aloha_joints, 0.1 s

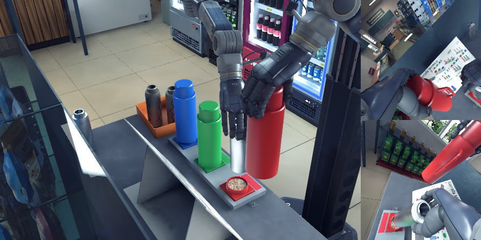R joints 12 75 -97 84 71 -45 8, 456 111 246, 0 -1 -100, 38 93 -1, 50, tips 16 14 124, 22 80 125, 4 78 125, -12 73 122, -28 75 109. L joints 58 67 -53 105 59 -94 17, 506 274 424, 0 -1 -100, -98 18 0, 68, tips 15 -5 125, 21 -89 126, 4 -88 125, -12 -82 121, -28 -84 109. Torso joints 796. Base. Camera 955 801 844, -35 -75 -55, -89 45 -6
[1.012, 1.170, -0.931, 1.829, 1.031, -1.637, 0.300, 0.71, 0.015, -0.005, 0.125, 0.021, -0.089, 0.126, 0.004, -0.088, 0.125, -0.012, -0.082, 0.121, -0.028, -0.084, 0.109, 0.214, 1.317, -1.694, 1.468, 1.241, -0.789, 0.143, 0.52, 0.016, 0.014, 0.124, 0.022, 0.080, 0.125, 0.004, 0.078, 0.125, -0.012, 0.073, 0.122, -0.028, 0.075, 0.109, 0.796, 0.000, 0.000, 0.000]

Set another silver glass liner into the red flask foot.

[1.012, 1.170, -0.930, 1.830, 1.031, -1.638, 0.301, 0.56, 0.017, -0.030, 0.123, 0.020, -0.073, 0.125, 0.005, -0.078, 0.124, -0.012, -0.083, 0.121, -0.028, -0.084, 0.109, 0.211, 1.250, -1.741, 1.416, 1.226, -0.712, 0.067, 0.37, 0.018, 0.036, 0.120, 0.021, 0.067, 0.124, 0.005, 0.071, 0.123, -0.012, 0.073, 0.122, -0.028, 0.075, 0.109, 0.797, 0.000, 0.000, 0.000]
